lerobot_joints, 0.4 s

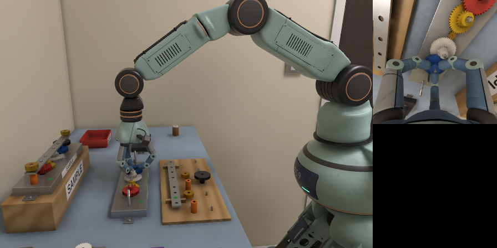R joints -5 47 71 -1 54 6, 602 55 885, 0 0 -100, 100 -1 0, 17, tips 0 -17 132, 15 8 131, -14 7 131. Torso joints 277. Base. Camera 507 792 1236, -7 -96 -28, -100 7 1
{"j1.pos": -5.0, "j2.pos": 46.8, "j3.pos": 71.3, "j4.pos": -0.8, "j5.pos": 54.1, "j6.pos": 6.0, "grip.pos": 12, "thumb_x.pos": 0.0, "thumb_y.pos": -16.9, "thumb_z.pos": 131.6, "index_x.pos": 14.6, "index_y.pos": 7.8, "index_z.pos": 131.4, "middle_x.pos": -13.6, "middle_y.pos": 7.2, "middle_z.pos": 131.4, "t1.pos": 276.6, "forward.pos": 0.0, "left.pos": 0.0, "turn_left.pos": 0.0}

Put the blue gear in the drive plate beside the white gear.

{"j1.pos": -5.0, "j2.pos": 46.8, "j3.pos": 71.3, "j4.pos": -0.8, "j5.pos": 54.0, "j6.pos": 6.0, "grip.pos": 16, "thumb_x.pos": 0.0, "thumb_y.pos": -21.4, "thumb_z.pos": 131.5, "index_x.pos": 17.8, "index_y.pos": 10.0, "index_z.pos": 131.7, "middle_x.pos": -16.9, "middle_y.pos": 9.3, "middle_z.pos": 131.6, "t1.pos": 276.6, "forward.pos": 0.0, "left.pos": 0.0, "turn_left.pos": 0.0}
